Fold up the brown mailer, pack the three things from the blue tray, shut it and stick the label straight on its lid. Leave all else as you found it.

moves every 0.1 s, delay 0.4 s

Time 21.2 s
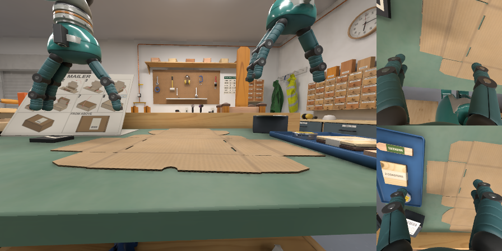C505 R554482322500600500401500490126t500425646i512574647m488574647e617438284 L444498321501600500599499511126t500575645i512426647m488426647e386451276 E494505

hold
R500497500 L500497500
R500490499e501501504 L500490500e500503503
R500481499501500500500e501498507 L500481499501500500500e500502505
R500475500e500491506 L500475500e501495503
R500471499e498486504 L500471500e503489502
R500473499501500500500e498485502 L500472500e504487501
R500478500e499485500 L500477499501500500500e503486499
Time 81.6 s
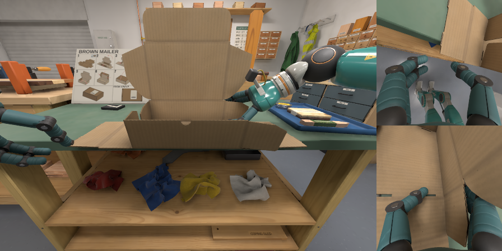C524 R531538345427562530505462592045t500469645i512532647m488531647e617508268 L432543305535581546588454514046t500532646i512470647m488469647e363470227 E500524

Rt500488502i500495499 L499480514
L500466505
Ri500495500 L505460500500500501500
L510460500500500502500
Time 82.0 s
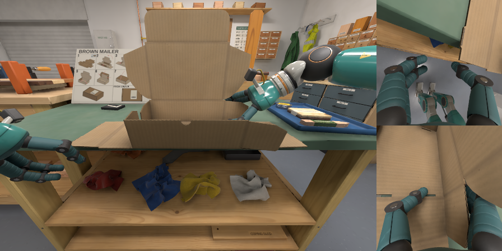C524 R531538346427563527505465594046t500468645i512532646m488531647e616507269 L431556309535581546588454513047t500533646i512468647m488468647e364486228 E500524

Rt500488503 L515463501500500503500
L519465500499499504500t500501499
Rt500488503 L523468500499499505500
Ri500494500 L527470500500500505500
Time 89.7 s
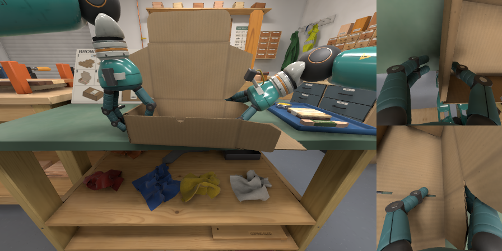C524 R531538346427562528506465593045t500469645i512532647m488532647e616507269 L467537327508599508600493494041t500531646i512473646m488473647e400490284 E500524

Li500505500m500505500
L500501501500500501500i500505500m500505500
Ri500495499 L500501501i500505500m500505500
Ri500494498 Lt500500499i500505500m500505500
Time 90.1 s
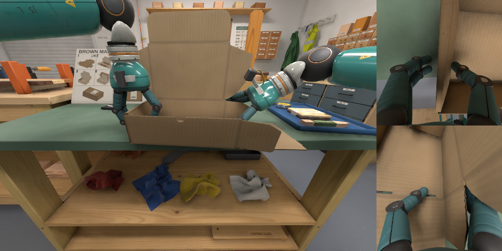C524 R531538346427562528506465594045t500469645i512532647m488532647e616507269 L469538332502600508600498492036t500532645i512478646m488479647e406489287 E500524

Rt500485501 Li500505500m500506500
Li500505500m500506500
Li500505500m500503500
L500501501t500496499i500502499m500503498
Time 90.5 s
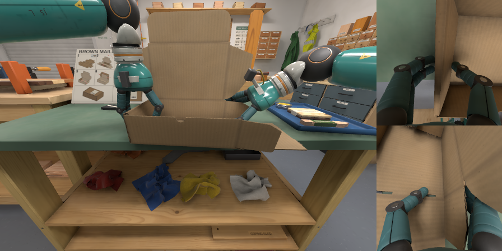C524 R531538346427562528506465594045t500469645i512532647m488532647e616507269 L470538333501600508600500491032t500533646i512484647m488485647e407489288 E500524

Rt500485502 L499502501t500485497i500508496m500509495
Lt500476493i500515493m500516492
Ri500495499 L499501501t500474491i500517491m500518491
L499500501t500480493i500518492m500519492
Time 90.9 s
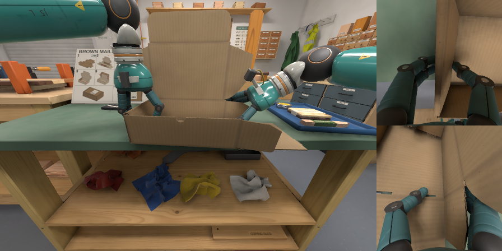C524 R531538346427562528506465594046t500469645i512532646m488532647e616507269 L470539333501600508600500491029t500534645i512488647m488489647e407489288 E500524

L499500501i500518492m500519492
Rt500485503i500495500 L500500502t500487496m500517493
Lt500486495i500516493
Lt500484494m500517492
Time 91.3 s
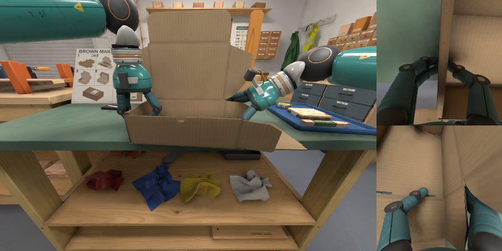C524 R531538346427562528506465594046t500469644i512531646m488532647e616507269 L469539333500600508600500491011t500522643i512493644m488494644e407489288 E500524

Lt500483493
hold
hold
Lt500489496i500509495m500510495
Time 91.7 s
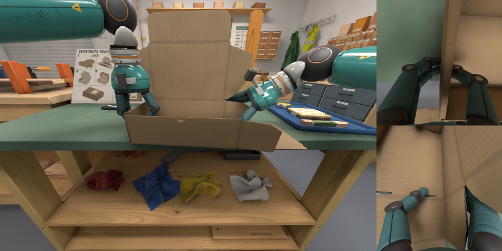C524 R531538346427562528506465593046t500469645i512532647m488532647e616507269 L468539333500600508600500491004t500519643i512498644m488498645e406489288 E500524

Lt500498499i500502499m500502499
Lt500501500i500499500m500499500
L501500501t500502500i500498500m500498500
Lt500503500i500497500m500497500
Lt500507500i500491500m500491500
Lt500518501i500475501m500476500
Ri500494499 Lt500521502i500476502m500471501
Lt500514502i500477501
Lt500505501
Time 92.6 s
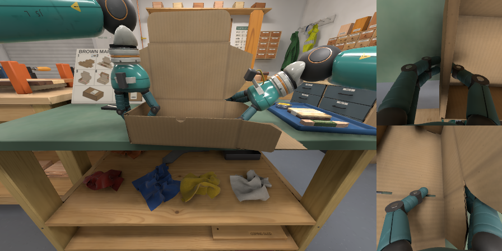C524 R531538346427562528506465593046t500469645i512532647m488532647e616507269 L468539333501600508600500491010t500522643i512495645m488495645e406489287 E500524

Lt500498500m500494500
Lt500495500
Rt500486502 L501498501
L502490501i500499500
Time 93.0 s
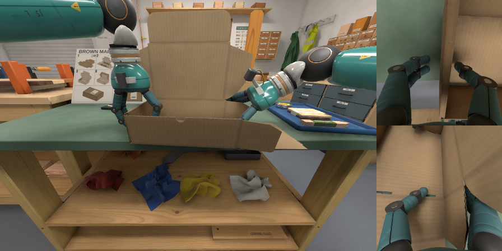C524 R531538346427562528506465594046t500469645i512531647m488532647e616507269 L468539333501600508600500491053t500541645i512472647m488470646e406489287 E500524

L503483501
L503480501
L501479501
Ri500494498 L497475501
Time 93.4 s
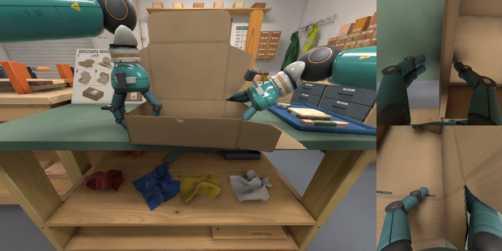C524 R531538346427562528506465594046t500469645i512531647m488532647e616507269 L468539333501600508600500491056t500538645i512465646m488465646e406489288 E500524

L490475501e492479499
L482479502e485477495
L479488503
L485502503
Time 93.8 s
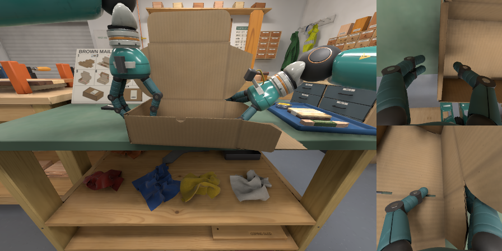C524 R531538346427562528506465594046t500469645i512531647m488532647e616507269 L469530333501600508600500491055t500537645i512465646m488465646e407485289 E500524

Ri500494499 L493512503
L499515502
L501514501
L500513501
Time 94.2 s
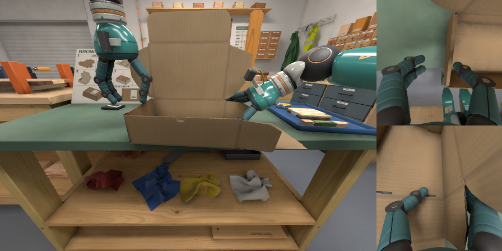C524 R531538346427562528506465594046t500469645i512532646m488532647e616507269 L462521333501600508600500491055t500537645i512465646m488465646e402477287 E500524

Rt500485502 Lt500502501
hold
Lt500503502
hold
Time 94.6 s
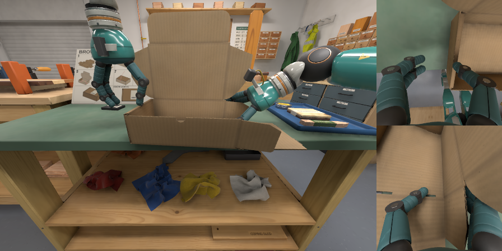C524 R531538346427562528506465593046t500469645i512532646m488532647e616508269 L461524334502600509600498491054t500535644i512465646m488465646e401479286 E500524

Lt500503502
L499511502t500506502i500497500m500497500
L500502501501500503500t500516502i500489500m500489500
Ri500493499 L503491500504500503500t500526501i500481500m500481500
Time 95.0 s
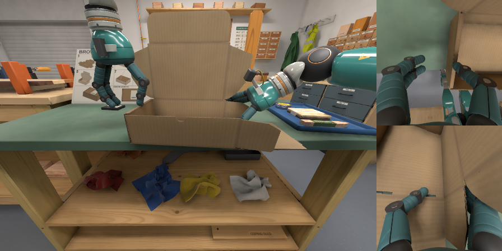C524 R531538346427562528506465593045t500469645i512532646m488532647e616508269 L461524334504600509600497491054t500535644i512465646m488465646e400479286 E500524

L514483500508500501500t500539497i500476500m500476500
L526478499511499500500t500522498i500480500m500480500
Rt500485502 L540485498514499500500t500509499i500487500m500487500
L552493499517500500500t500498501
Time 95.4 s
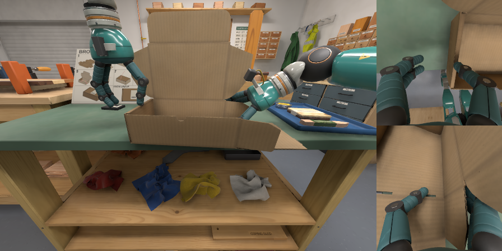C524 R531538346427562528506465594045t500469645i512532646m488532647e616507269 L461523333503599510600498491066t500543646i512459647m488459646e400479286 E500524

L557504503517500500500
L555512507515500501500t500497501
Ri500494500 L539528514510500501500t500498500
L521543521
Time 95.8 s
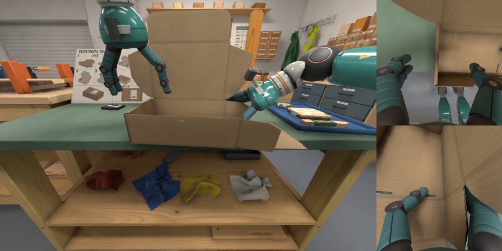C524 R531538346427562528506465593045t500469645i512531646m488532647e616507269 L471516333502597525600500492116t500570644i512437647m488437647e404476289 E500524

L506546521
Ri500494499 L500538517
L497529512498500500500
L498523508497500500500
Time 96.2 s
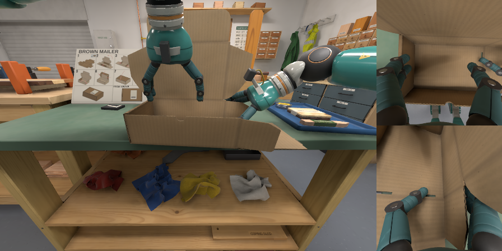C524 R530538346427562528506465593046t500469645i512531647m488532647e616507269 L494523337501589545600503491114t500566646i512435647m488435647e420479295 E500524

Ri500495499 L499518506496500500500
L499514505497500500500
L499509504498500500500
Rt500486502
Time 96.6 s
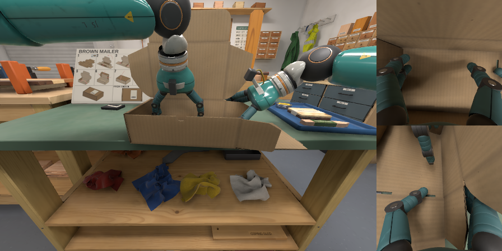C524 R531538346427562528506465593046t500469645i512531647m488532647e616507269 L494538343501590544600503491114t500566645i512435647m488435647e423487295 E500524

Ri500495498
Lm500502501
L498508502
L498510502
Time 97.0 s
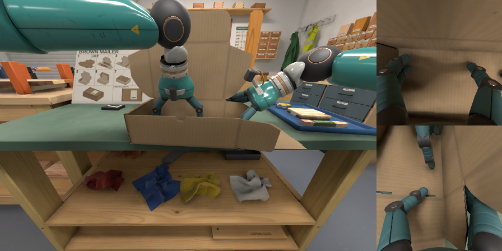C524 R531538346427562528506465593046t500469645i512531647m488532647e616508269 L494541345501591541600503491114t500566645i512435647m488434646e424489295 E500524

L498513502m500503501
L498514502
hold
Ri500494499 Lm500504501
Lt500501501
R501515500t500483502i500496499m500502499
R503509500t500482502 Lm500505502
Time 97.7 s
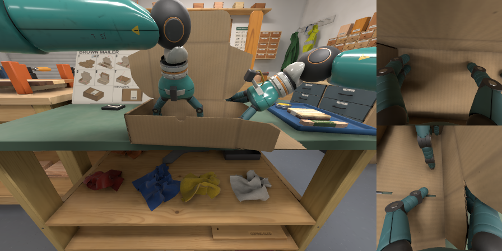C524 R531538346427562528506465593045t500469645i512532646m488532647e616508269 L494541345501591541600503491114t500566645i512435647m488434646e425489295 E500524

R506500499500501498500i500497499
R512494499495510504500t500481502i500497500m500501500
R518491501489520511500i500497500
R528496504484513507500t500502499m500499500 Lm500505503
R534503503482497500500t500520497i500493499m500492499 Lm500506503
